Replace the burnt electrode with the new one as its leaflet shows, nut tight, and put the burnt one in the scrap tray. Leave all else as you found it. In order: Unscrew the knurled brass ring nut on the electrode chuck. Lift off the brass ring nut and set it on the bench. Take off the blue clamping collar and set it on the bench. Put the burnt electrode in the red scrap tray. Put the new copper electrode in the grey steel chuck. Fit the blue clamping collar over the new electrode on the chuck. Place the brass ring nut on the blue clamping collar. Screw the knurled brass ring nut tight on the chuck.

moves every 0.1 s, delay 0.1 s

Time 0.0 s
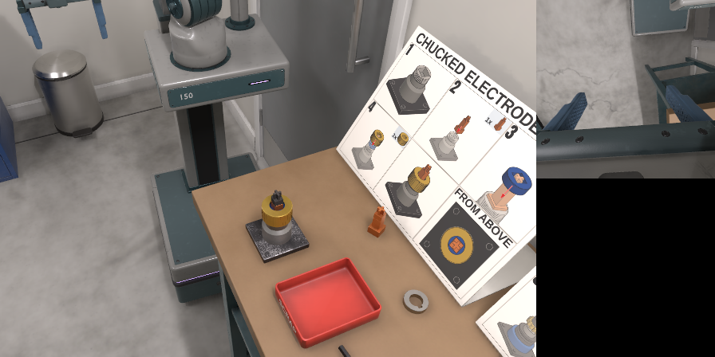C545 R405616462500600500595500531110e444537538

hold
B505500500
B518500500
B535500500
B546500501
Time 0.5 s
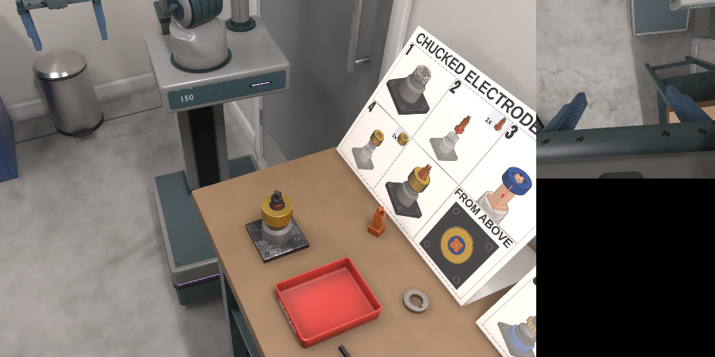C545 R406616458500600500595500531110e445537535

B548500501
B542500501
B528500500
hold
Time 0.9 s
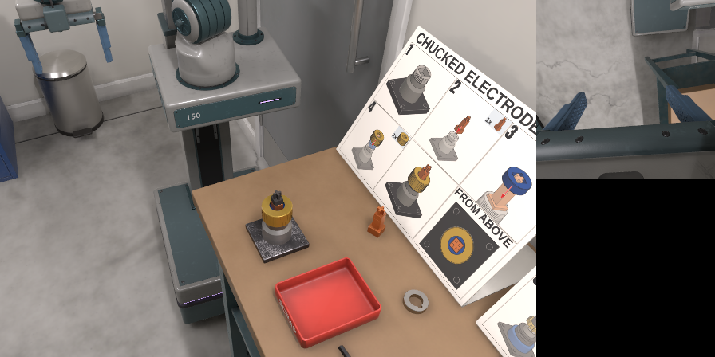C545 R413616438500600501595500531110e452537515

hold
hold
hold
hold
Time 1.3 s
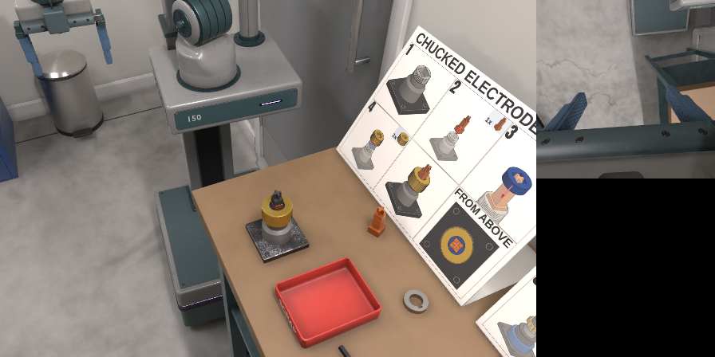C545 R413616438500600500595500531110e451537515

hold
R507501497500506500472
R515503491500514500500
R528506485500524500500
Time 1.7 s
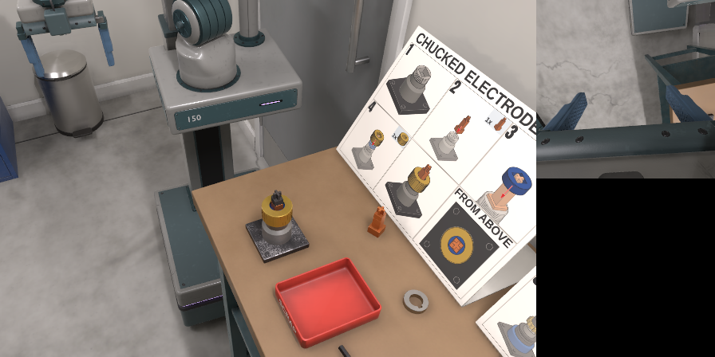C545 R415617437500600500597500525110e452537515

R538508481500533500500
R544509477499539500500
R547510475499542500500
R549510474500544500500
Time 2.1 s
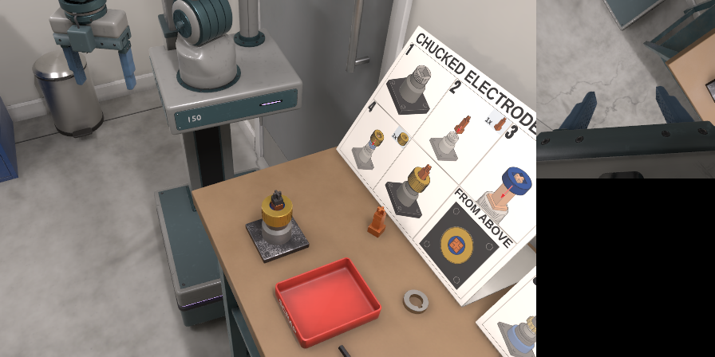C545 R431620429500600500597500476082e457537510

R549510474500544499500
R549510474499544499500
R548510475499544500500e535507478
R548510475499544500500e540510477
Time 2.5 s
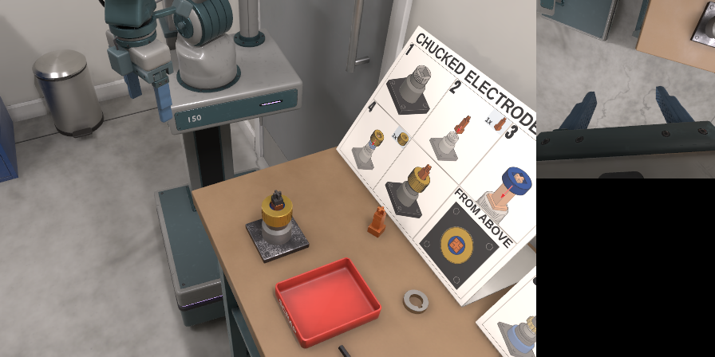C545 R454625416500600500557500418082e472539498

R548510474499543499500
R547510474499543499500
R547510474500544499500
R548510474500544500500
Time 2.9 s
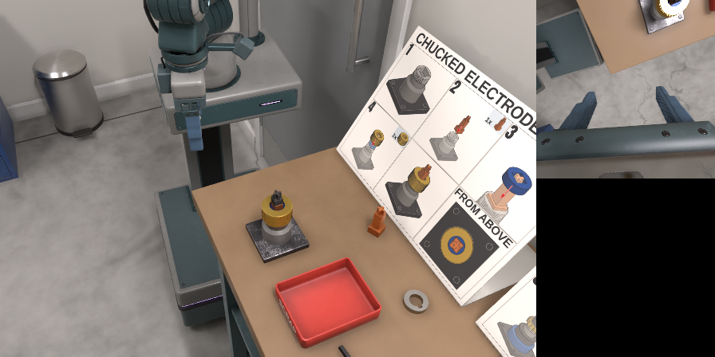C545 R475629405500600500496500400082e490546488

R548510474499544500500
R548510475499544500500
R546511475499543499500
R540518478499542499500e537532482
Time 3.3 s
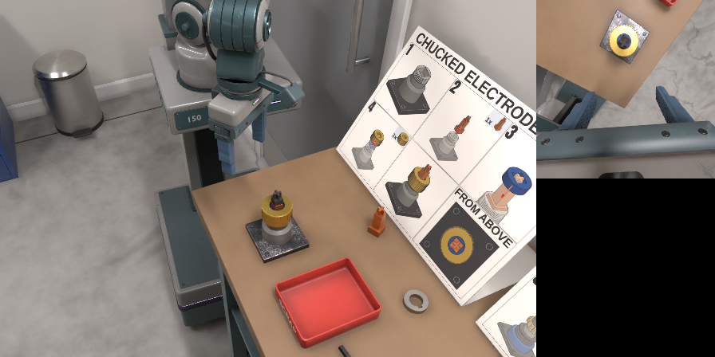C545 R496633395500600500438500422082e508557480

R531525483499540499500
R518525490500531500500
R506520496500519500500
R500511499499509500500
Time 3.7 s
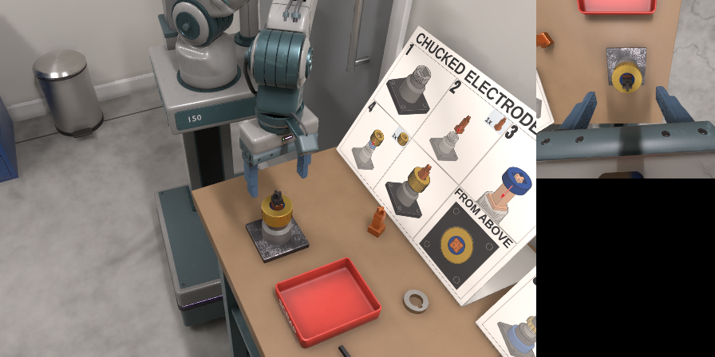C545 R505643390500600501410500457082e518568475

hold
hold
hold
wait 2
R499506500500503500500
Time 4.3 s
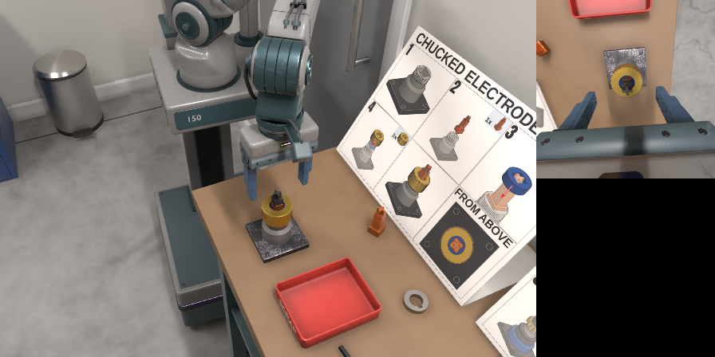C545 R505644390500600500409499459082e518568475

R499512499500507499500
R499519498500510499500
R498522498500512500500
R499522499500513500500
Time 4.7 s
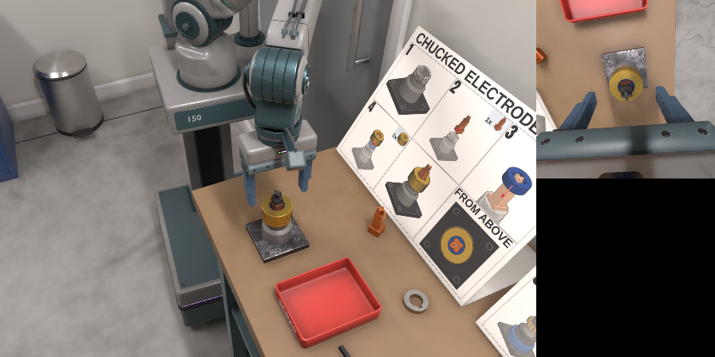C545 R504650389500600500405500469082e520571473

R500519500500512500500
R500516500500510500500
R500513500500508500500
R500508500
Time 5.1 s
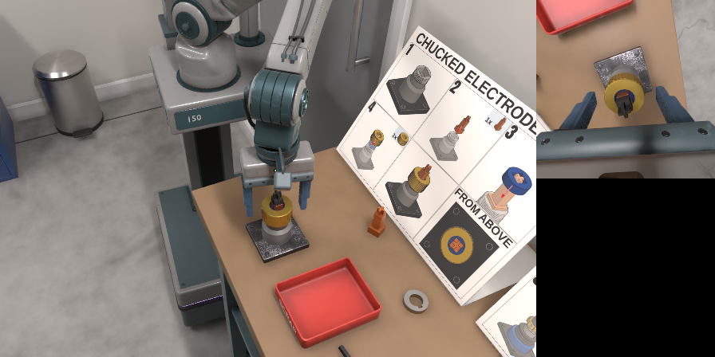C545 R504657389500600500401500484082e522574472

hold
hold
R500499500500500500460
R500499500500500500460
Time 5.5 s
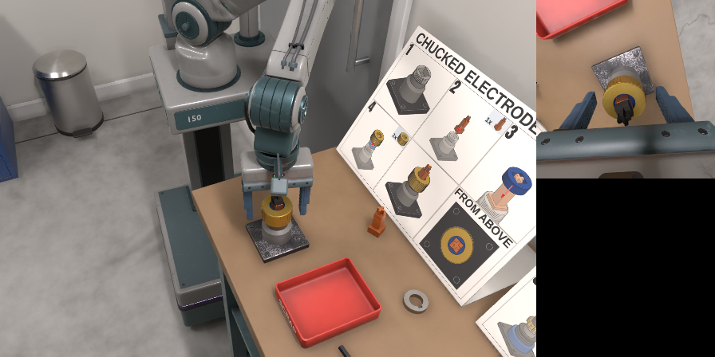C545 R504659389500600500401500488082e523575471

R500500500500500500473
hold
hold
hold
R499500500500478501500
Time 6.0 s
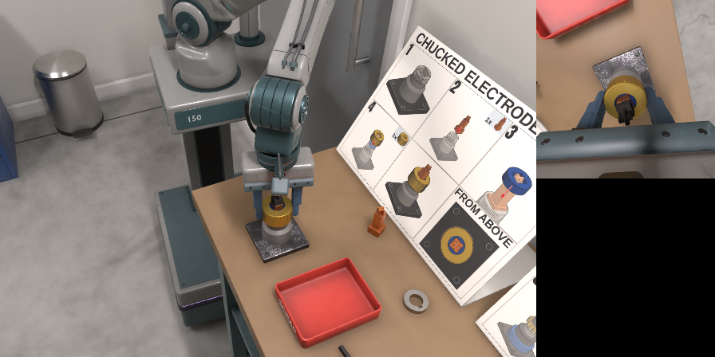C545 R505659389501600500401501488052e523575471

R499500500500456501500e490490499
R499500500500447501500
R500500500500446501500
R500500500500445501500
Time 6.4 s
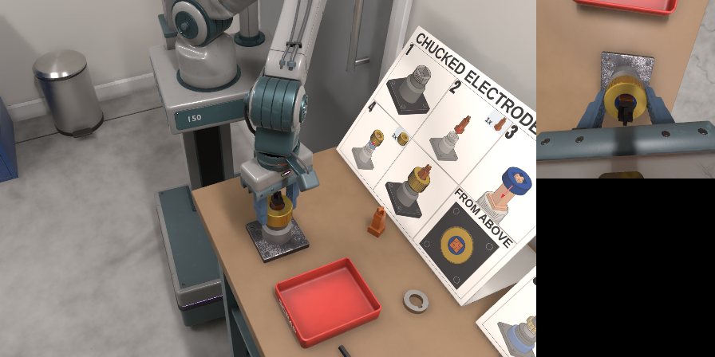C545 R504659389501600500432500427052e517570470

R500500501500446501500
R500500501500446501500e486490498
R501500501500446501500
R501500501500446501500
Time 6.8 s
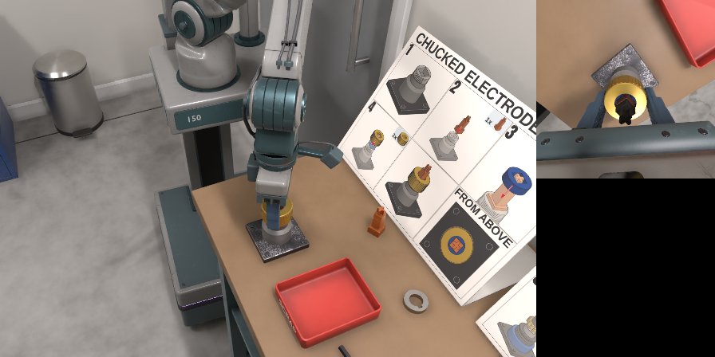C545 R504659388500600500504500400052e510565469

R501500502500446500500
R501500502500446500500
R501500502500446500500
R501500502500446500500e487494498
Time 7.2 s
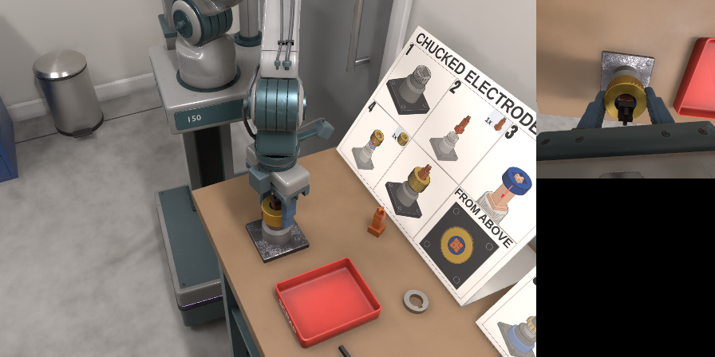C545 R504659388500600500574500432052e502561467

R501500503500446500500
R501500503500446500500
R501500503500446500500
R501500503500446500500
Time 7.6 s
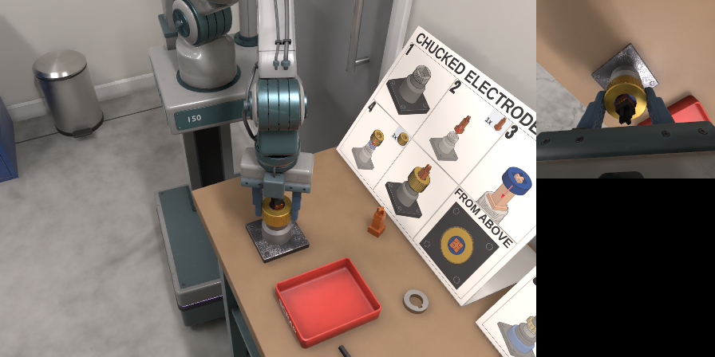C545 R504659388500600500600500495052e498560467

R501500503500446500500
R501500503500446500500
R501500503500446500500
R501500503500446501500e489498498
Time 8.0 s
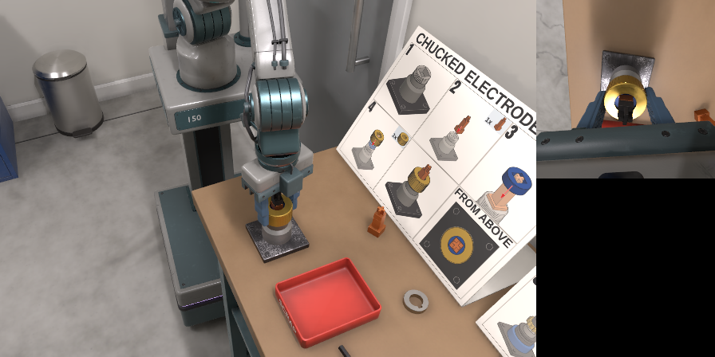C545 R504659388500600500567500575052e489558464

R501500503500446501500
R501500503500446500500
R501500503500446500500
R501500502500446500500
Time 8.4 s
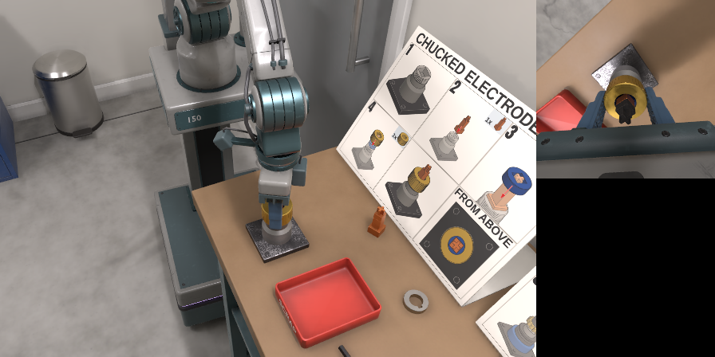C545 R504659388500600500494500600052e484557462

R501500502499446500500
R501500502499446500500e490499498
R501500502499446500500
R502500502499447500500
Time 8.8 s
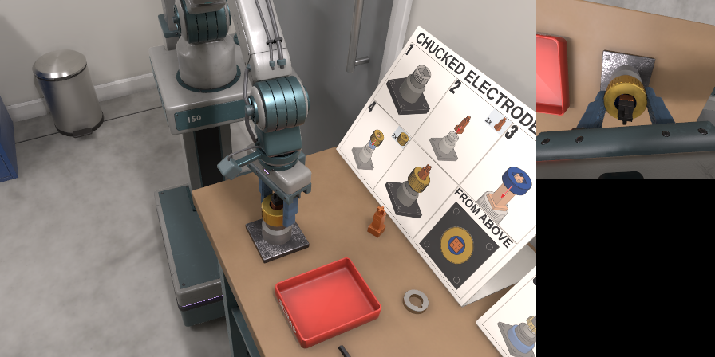C545 R504659389500600500425500566052e479557461

R502500501499446500500
R502500501500446500500
R503500501500450500500
R503500501500468500500
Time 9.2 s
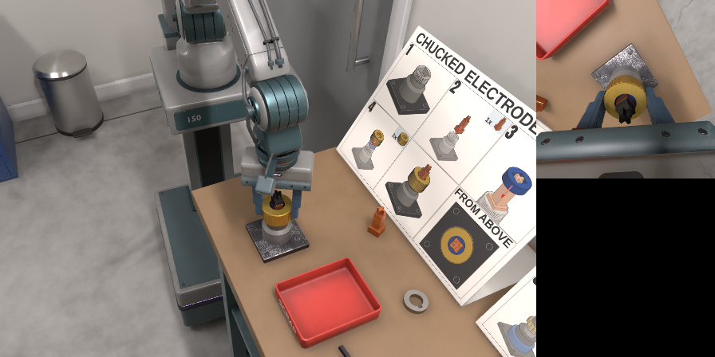C545 R503659389500600500400500504052e474557459

hold
R503500501500498499500
hold
hold
R500500500500500500500
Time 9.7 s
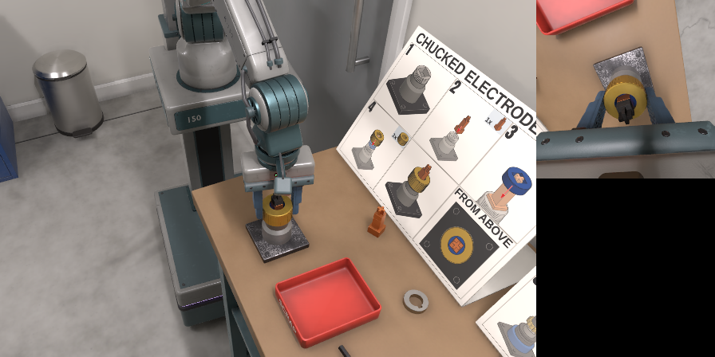C545 R503659389500600500401500484052e472558459

hold
hold
hold
R500500500500500500500
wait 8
R500500500500500500514
R500500500500500500512
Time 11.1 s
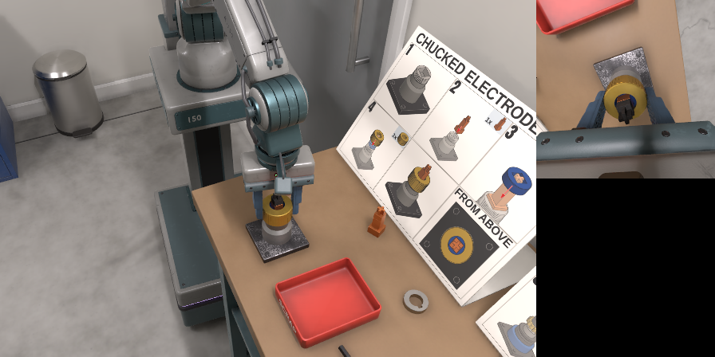C545 R503659389500600500401500484052e472558459

hold
hold
R500500500500511500500
R502500501500533500500
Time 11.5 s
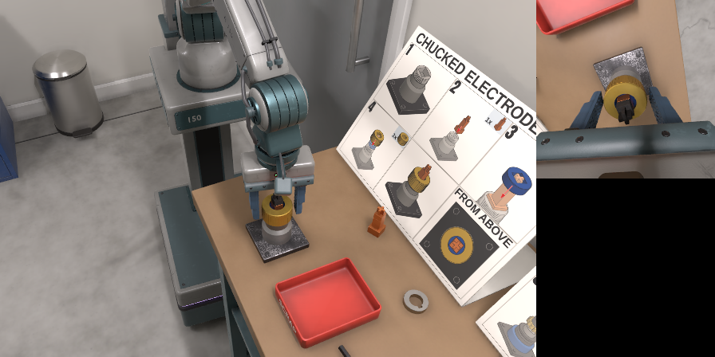C545 R503659389500600500401500484064e472558458

R503500501500550500500
R502500501500556500500
R501499500500556500500
R500499500500556500500
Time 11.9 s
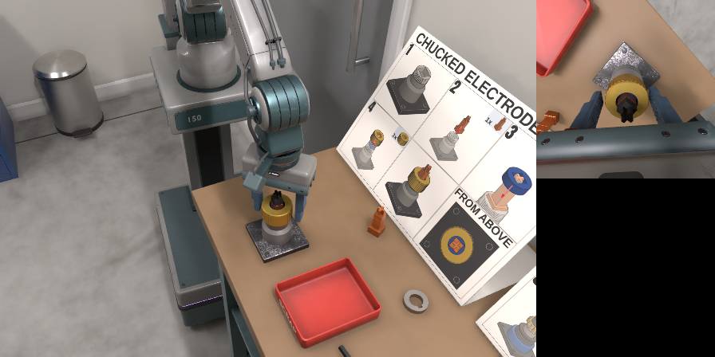C545 R504659389500600500410500544064e476557460

R500500500500556500500
R499500500500557500500
R499500500500557500500
R500500500500556500500e517501506
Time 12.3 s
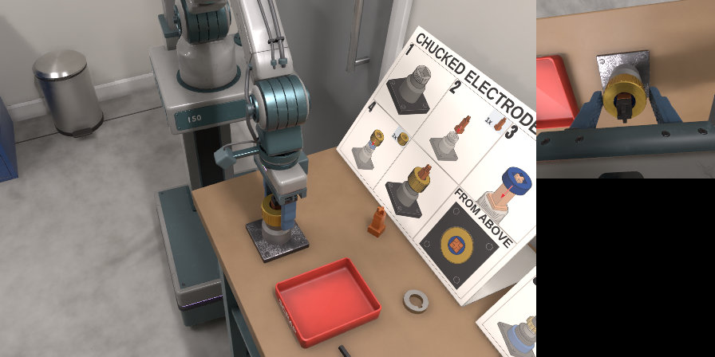C545 R504659389500600500482500598064e483557463

R499500500500556500500
R499500500500556500500
R499500500500557500500
R500500500500557500500
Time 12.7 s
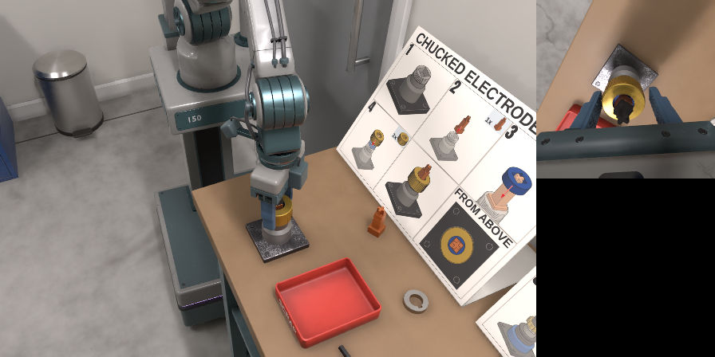C545 R504659389500600500560500580064e489557465

R500500500500556500500
R499500500500556500500
R499500500500556500500
R500500500500557500500e518506504
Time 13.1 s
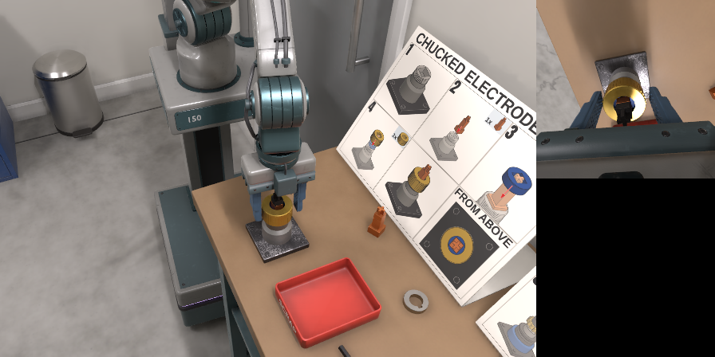C545 R504659389500600500600500510064e496559467

R500500500500557500500
R500500500500556499500
R499500500500556499500
R499501500500556500500
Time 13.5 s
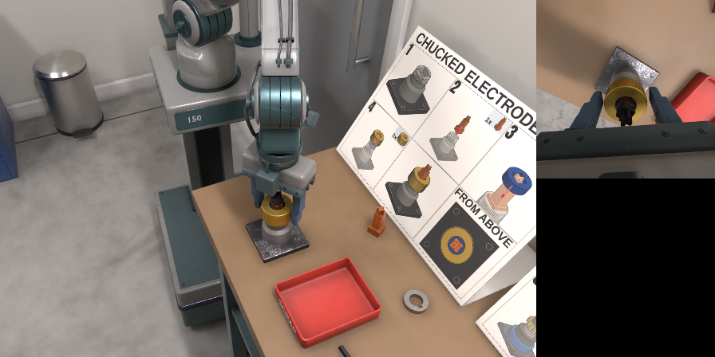C545 R504659389500600500575500433064e502561468

R499500500500556500500e521510504
R499500500500556500500
R500500500500557500500
R500500499500557500500
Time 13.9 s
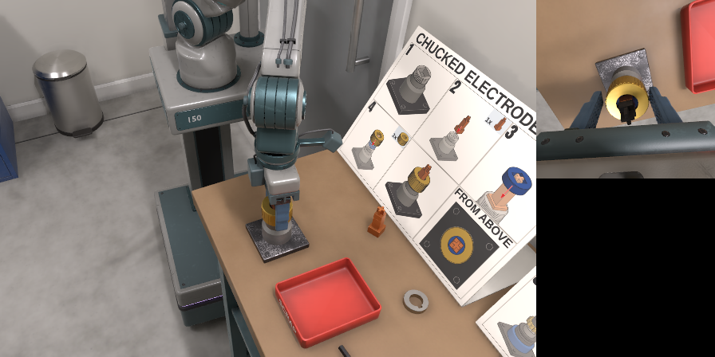C545 R504659389500600500501500400064e511566470

R499500500500556500500
R499500500500556500500
R499500500500556500500
R500500500499556500500
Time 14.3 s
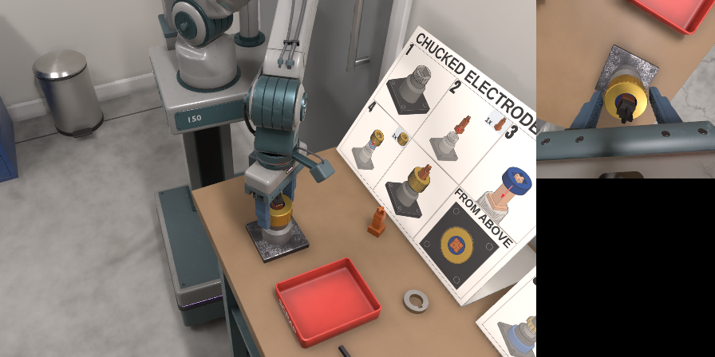C545 R504659389500600500435501424064e516569470

R500500500499557500500
R500500500500557500500e519518501
R500500499500546500500
R500500500500524500500
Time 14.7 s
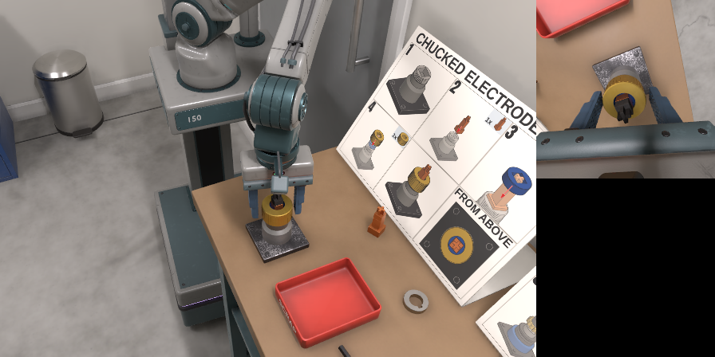C545 R504659389500600500400500506064e525577472

hold
hold
R500500500500500500473
R500500500
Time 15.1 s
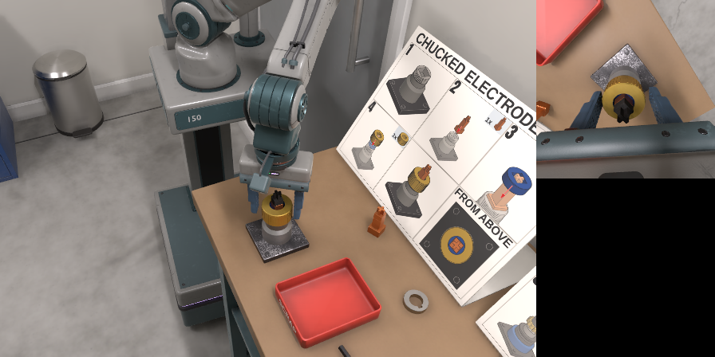C545 R504659389500600500402500518064e525577472

R498500500
hold
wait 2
R498500500500477501500
R498500500500453501500
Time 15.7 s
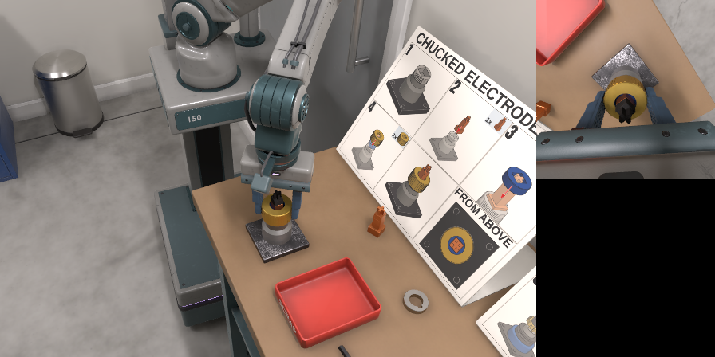C545 R505659389501600500401501516053e524576472

R499500500500443501500
R499500500500443501500e485487498
R499500500500444501500
R499500500500444501500
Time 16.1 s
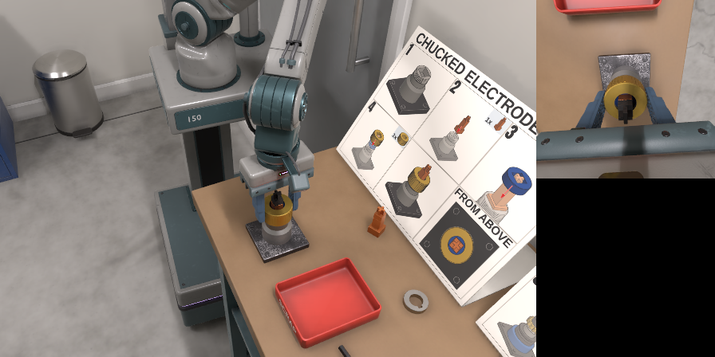C545 R504659389501600500421501439053e517570471

R500500500500443501500
R500500501500443501500
R501500501500443501500
R501500501500443500500e485491498
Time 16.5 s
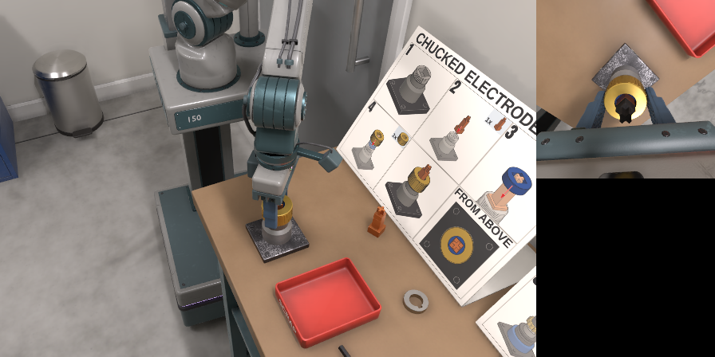C545 R504658389500600500481500402053e511566470

R501500502500443500500
R501500502500444500500
R501500502500444500500
R501500503501443500500
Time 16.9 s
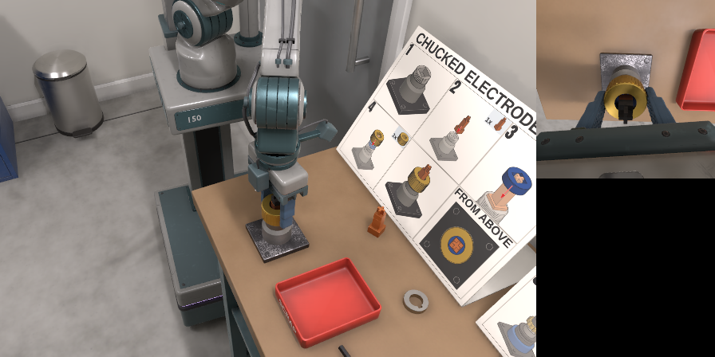C545 R504658388500600500567500426053e502561468

R501500503501443500500
R501500503501443500500
R501500503501444500500e487496497
R501500503501444501500
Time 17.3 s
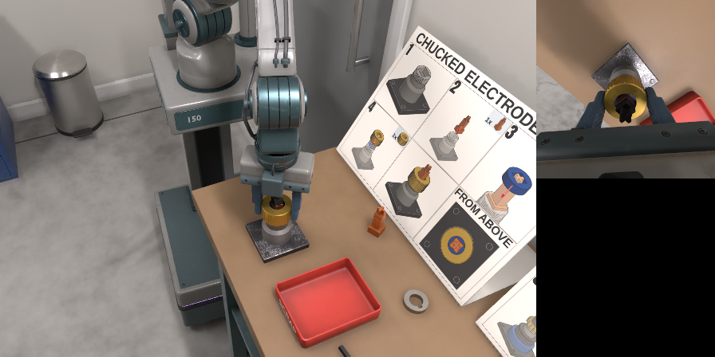C545 R504658388500600499600500500053e495559466

R501500503501443501500
R501500503500443501500
R500500503500443501500
R500500503500444501500
